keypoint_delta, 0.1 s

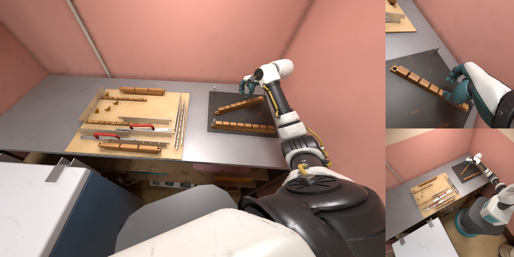R 284 494 581, -1 100 0, -35 0 94, 26, tips 15 26 124, 24 68 125, 6 68 125, -10 40 66, -21 39 60. Base. Head -19 53. Camera 609, 1 81 58, 100 -1 0

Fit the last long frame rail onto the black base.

R502500499499500505502500496t500500500i500500500m500500500r500500500l500500500 B500499500
